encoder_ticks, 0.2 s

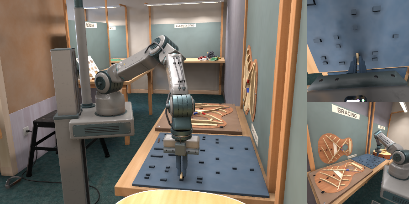R joints 42 61 -44 77 45 60 14, 307 -570 36, 0 0 -100, 95 -31 0, 6. Torso joints 564. Base. Camera 134 -1399 482, 10 97 -24, 99 -11 -3
2527,2747,1545,2919,2563,2727,2210,6,564,0,0,2048

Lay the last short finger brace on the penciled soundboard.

2513,2717,1534,2925,2544,2749,2218,0,564,0,0,2048
